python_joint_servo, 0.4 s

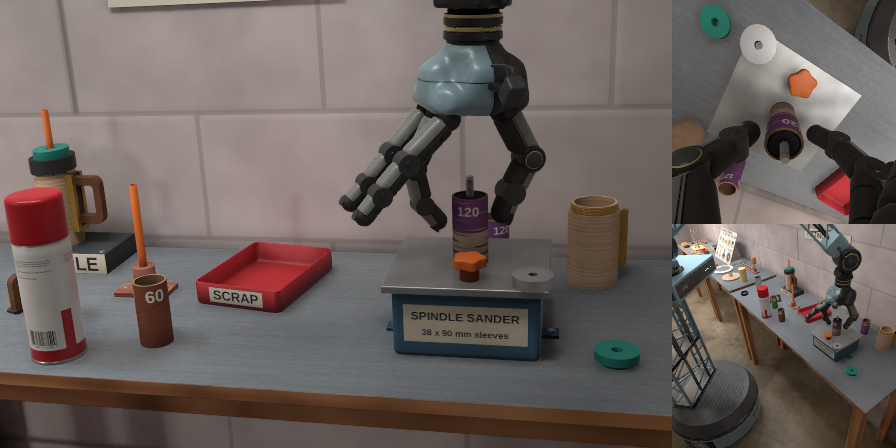R joints 15 55 22 88 -26 45 -144, 800 2 145, -4 1 -100, -95 31 4, 51, tips 0 -39 176, 30 125 157, 0 36 178, -30 123 158. Torso joints 581. Base. Camera 216 -708 424, 48 82 -30, 85 -52 -6
arm.servo_j([0.259, 0.956, 0.391, 1.535, -0.450, 0.777, -2.512])
arm.gripper.move(0.051)
arm.move_thumb(0.000, -0.039, 0.176)
arm.move_index(0.030, 0.125, 0.157)
arm.move_middle(0.000, 0.036, 0.178)
arm.move_ring(-0.030, 0.123, 0.158)
torso.move(0.581)
base.move(0.000, 0.000, 0.000)

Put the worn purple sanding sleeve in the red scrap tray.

arm.servo_j([0.260, 0.956, 0.392, 1.536, -0.450, 0.776, -2.514])
arm.gripper.move(0.042)
arm.move_thumb(0.000, -0.034, 0.176)
arm.move_index(0.030, 0.126, 0.156)
arm.move_middle(0.000, 0.031, 0.178)
arm.move_ring(-0.030, 0.124, 0.158)
